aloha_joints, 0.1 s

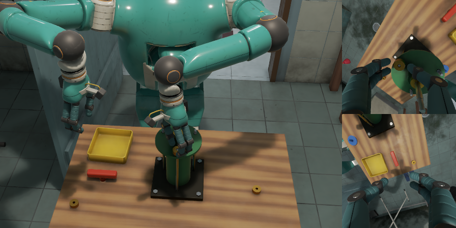R joints 129 77 -82 98 -70 98 -107, 513 -247 277, -1 -1 -100, 92 -39 0, 46, tips 0 -32 146, 12 31 147, -12 31 147. L joints 133 38 -89 82 -79 86 -79, 555 5 210, 13 8 -99, -85 -50 -16, 35, tips 0 26 145, 12 -26 146, -12 -25 147. Torso joints 373. Base. Camera 1347 -26 1049, -74 1 -67, 3 100 -1
[2.321, 0.670, -1.554, 1.429, -1.379, 1.509, -1.379, 0.28, 0.000, 0.026, 0.145, 0.012, -0.026, 0.146, -0.012, -0.025, 0.147, 2.255, 1.350, -1.426, 1.708, -1.229, 1.703, -1.868, 0.36, 0.000, -0.032, 0.146, 0.012, 0.031, 0.147, -0.012, 0.031, 0.147, 0.373, 0.000, 0.000, 0.000]

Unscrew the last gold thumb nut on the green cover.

[2.310, 0.671, -1.558, 1.439, -1.389, 1.496, -1.369, 0.27, 0.000, 0.026, 0.145, 0.012, -0.026, 0.146, -0.012, -0.025, 0.147, 2.270, 1.355, -1.372, 1.717, -1.206, 1.748, -2.083, 0.37, 0.000, -0.032, 0.146, 0.012, 0.032, 0.146, -0.012, 0.031, 0.147, 0.373, 0.000, 0.000, 0.000]
